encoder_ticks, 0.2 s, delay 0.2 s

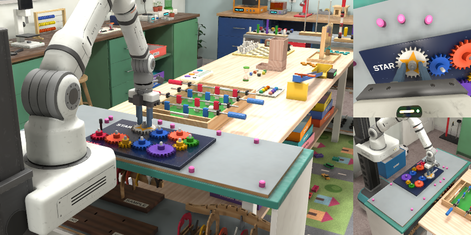R joints -10 47 99 0 33 16, 608 100 57, 1 0 -100, -10 -100 0, 33. Torso joints 535. Base. Camera -703 -770 637, 82 46 -34, 49 -87 0
1931,2585,3178,2052,2425,2225,33,535,0,0,2048

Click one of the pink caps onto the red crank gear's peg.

1910,2546,3158,2051,2484,2241,33,535,0,0,2048
